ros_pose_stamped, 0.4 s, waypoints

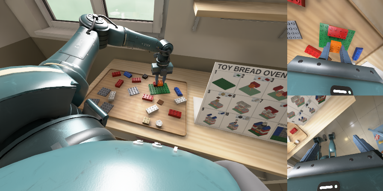R 396 -264 329, 0 0 -100, 0 -100 0, 110. L 537 294 70, 0 0 -100, 72 -69 0, 30. Base. Head 40 48. Camera 90 51 495, 52 43 -74, 64 -77 0
right_pose: {position: {x: 0.3962, y: -0.2636, z: 0.3294}, orientation: {x: -1.000, y: 0.000, z: 0.000, w: 0.000}}
right_gripper: {position: 0.1100}
left_pose: {position: {x: 0.5371, y: 0.2937, z: 0.0699}, orientation: {x: 0.920, y: 0.392, z: -0.002, w: 0.001}}
left_gripper: {position: 0.0305}
base: {forward: 0.0000, left: 0.0000, turn_left: 0.000}
head: {pan: 0.697, tilt: 0.833}

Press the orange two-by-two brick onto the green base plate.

right_pose: {position: {x: 0.3963, y: -0.2636, z: 0.3293}, orientation: {x: -1.000, y: 0.000, z: 0.000, w: 0.000}}
left_pose: {position: {x: 0.5393, y: 0.2951, z: 0.0592}, orientation: {x: 0.918, y: 0.396, z: -0.002, w: 0.000}}
left_gripper: {position: 0.0225}
base: {forward: -0.0001, left: 0.0000, turn_left: 0.000}
